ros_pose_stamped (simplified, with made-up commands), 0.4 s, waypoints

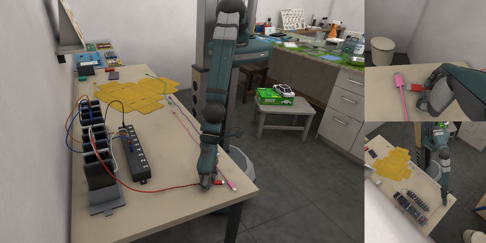R 594 -403 -4, 9 15 -99, 61 -79 -6, 6, tips 18 32 106, 18 61 107, 6 43 74. Base. Camera 1051 -694 556, -79 33 -51, 38 92 0
pose: {position: {x: 0.5937, y: -0.4033, z: -0.0045}, orientation: {x: -0.943, y: -0.321, z: -0.066, w: 0.055}}
gripper: {position: 0.0055}
thumb: {thumb_x: 0.0176, thumb_y: 0.0317, thumb_z: 0.1064}
index: {index_x: 0.0182, index_y: 0.0609, index_z: 0.1070}
middle: {middle_x: 0.0058, middle_y: 0.0434, middle_z: 0.0745}
base: {forward: 0.0000, left: 0.0000, turn_left: 0.000}

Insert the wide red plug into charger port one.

pose: {position: {x: 0.5959, y: -0.4032, z: -0.0056}, orientation: {x: -0.943, y: -0.322, z: -0.065, w: 0.055}}
gripper: {position: 0.0000}
thumb: {thumb_x: 0.0176, thumb_y: 0.0366, thumb_z: 0.1064}
index: {index_x: 0.0182, index_y: 0.0569, index_z: 0.1086}
middle: {middle_x: 0.0057, middle_y: 0.0436, middle_z: 0.0747}
base: {forward: 0.0001, left: 0.0000, turn_left: 0.000}
